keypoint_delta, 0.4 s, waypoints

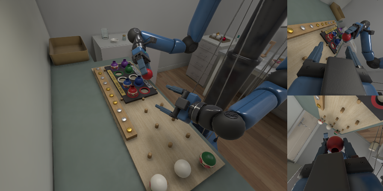R 39 331 530, 32 50 -81, 49 64 59, 53. L 104 334 370, -63 26 73, 44 -66 61, 75. Base. Camera 511, 4 66 75, 100 -7 0

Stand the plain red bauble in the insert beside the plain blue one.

R514482513479591549458559571 L515466434504608476535573434 B500500500
